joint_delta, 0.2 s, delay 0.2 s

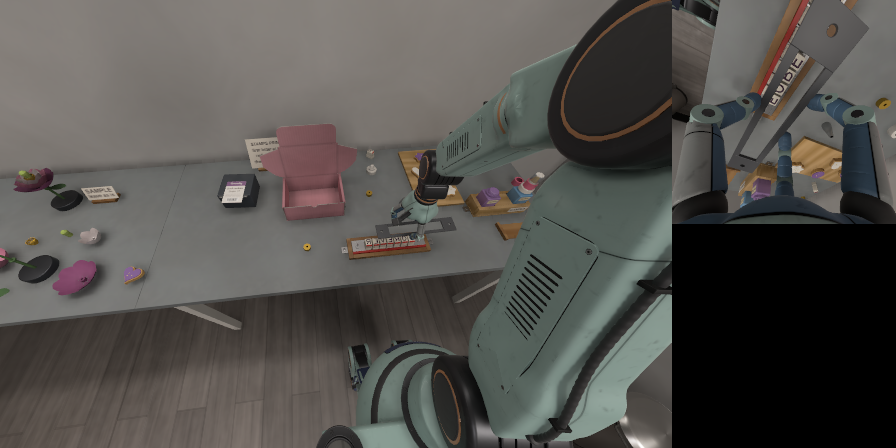R joints 8 16 125 0 29 -9, 387 -59 115, 6 -2 -100, 100 2 6, 58, tips 0 -37 148, 31 20 147, -31 20 147. Torso joints 283. Base. Head -6 57. Camera 41 203 700, 54 -5 -84, -10 -100 0

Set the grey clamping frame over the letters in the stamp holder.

R411573491491471597485t500516495i494489497m505490497 B500500500
